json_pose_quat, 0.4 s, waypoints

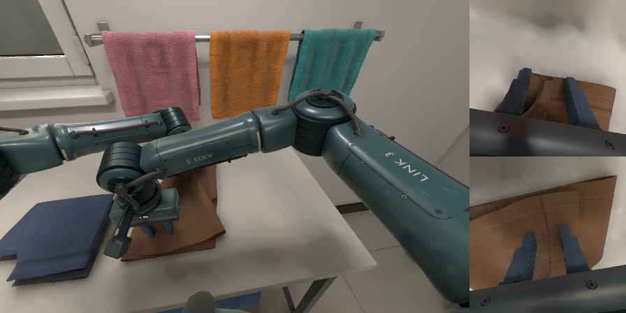R 373 115 802, 13 1 -99, -2 100 0, 30. L 639 66 819, 57 1 -82, 2 -100 0, 40. Base. Camera 115 -13 1187, 79 -12 -60, -15 -99 0
{"right": {"position": [0.373, 0.115, 0.802], "rotation": [0.065, -0.008, 0.998, 0.003], "gripper": 0.030}, "left": {"position": [0.639, 0.066, 0.819], "rotation": [0.002, -0.954, -0.009, -0.299], "gripper": 0.040}, "base": [0.000, 0.000, 0.000]}

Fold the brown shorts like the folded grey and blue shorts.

{"right": {"position": [0.374, 0.115, 0.799]}}
